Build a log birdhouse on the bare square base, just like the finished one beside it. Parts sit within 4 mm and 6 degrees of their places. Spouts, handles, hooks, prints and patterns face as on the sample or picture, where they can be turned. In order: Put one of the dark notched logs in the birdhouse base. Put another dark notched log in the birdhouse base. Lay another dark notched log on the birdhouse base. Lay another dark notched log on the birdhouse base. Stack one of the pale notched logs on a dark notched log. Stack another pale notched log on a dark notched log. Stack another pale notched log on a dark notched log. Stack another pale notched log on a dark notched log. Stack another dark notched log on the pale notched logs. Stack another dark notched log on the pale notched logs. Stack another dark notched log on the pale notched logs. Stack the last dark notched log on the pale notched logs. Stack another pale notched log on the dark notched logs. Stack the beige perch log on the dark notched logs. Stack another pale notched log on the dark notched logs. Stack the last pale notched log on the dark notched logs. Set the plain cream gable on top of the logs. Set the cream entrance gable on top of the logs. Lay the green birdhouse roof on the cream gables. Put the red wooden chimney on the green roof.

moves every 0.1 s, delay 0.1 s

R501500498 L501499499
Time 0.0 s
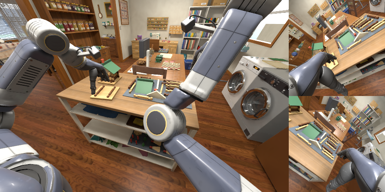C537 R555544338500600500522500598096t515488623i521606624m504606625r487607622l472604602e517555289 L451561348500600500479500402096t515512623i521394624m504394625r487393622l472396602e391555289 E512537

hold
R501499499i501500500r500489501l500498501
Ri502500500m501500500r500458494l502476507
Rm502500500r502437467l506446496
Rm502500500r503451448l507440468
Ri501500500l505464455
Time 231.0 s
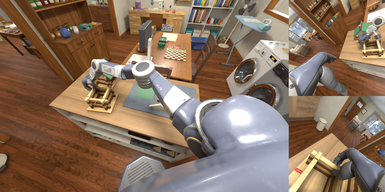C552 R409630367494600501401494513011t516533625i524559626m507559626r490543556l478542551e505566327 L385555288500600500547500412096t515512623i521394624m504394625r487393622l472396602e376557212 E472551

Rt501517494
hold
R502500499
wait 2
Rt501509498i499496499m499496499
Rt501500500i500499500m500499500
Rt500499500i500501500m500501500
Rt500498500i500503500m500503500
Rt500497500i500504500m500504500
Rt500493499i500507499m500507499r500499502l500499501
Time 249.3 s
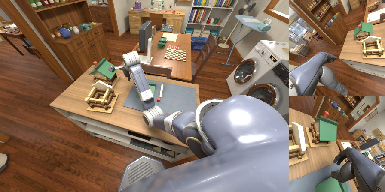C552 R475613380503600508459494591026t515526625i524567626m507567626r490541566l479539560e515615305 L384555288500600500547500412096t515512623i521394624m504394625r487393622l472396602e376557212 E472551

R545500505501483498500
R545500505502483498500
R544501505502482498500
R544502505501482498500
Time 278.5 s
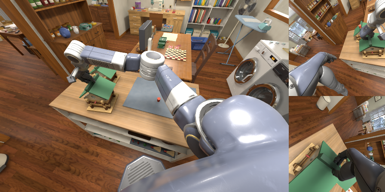C552 R421603360525592530404519522013t515533624i525560626m507561625r490543556l478542550e511557331 L385554288500600500547500412096t515512623i521394624m504394625r487393622l472396602e376556212 E472551

R505505501501500507500e515504507 Le500501504
R505508500501499506500
R503510499500499504500i496486494m499490495
R501508500
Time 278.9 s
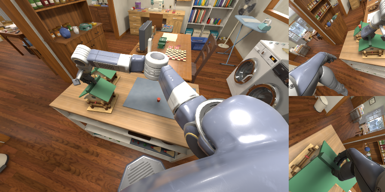C552 R422606361519593531403512521013t517533625i525560626m506560625r490543556l478542550e516559333 L385555288500600500547500412096t515512623i521394624m504394625r487393622l472396602e376557213 E472551

R501508500
R502505499
R502503499t502523491m500491496
R502503500
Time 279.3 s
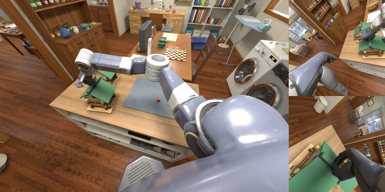C552 R422610361517594531403511521013t516533625i523560625m505560625r490543556l478542550e517561333 L385555288500600500547500412096t515512623i521394624m504394625r487393622l472396602e376557213 E472551

hold
hold
hold
hold
R502501499500499500500
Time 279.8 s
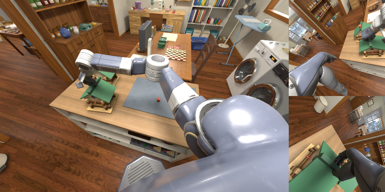C552 R422610361517594531403511521013t515533624i523560625m506560625r490543556l478542550e517562334 L384555288500600500547500412096t515512623i521394624m504394625r487393622l472396602e376557213 E472551

R503501499500498500500
R503501500500498500500
R502500500
hold
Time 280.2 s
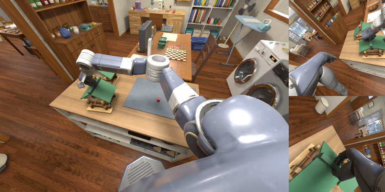C552 R422610361516593532402511518013t515533624i523560625m506560625r490543556l478542550e517562334 L384555288500600500547500412096t515512623i521394624m504394625r487393622l472396602e376557213 E472551

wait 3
Rt501512496i499493497m500495498
Rt500499500i500499500m500499500
Rt500499500i500501500m500501500
Rt500498500i500503500m500503500
Rt500497500i500504500m500504500
R502500499t500493500i500508500m500508500r500499502l500499501
Rt500491500i500509500m500509500r500497504l501498505
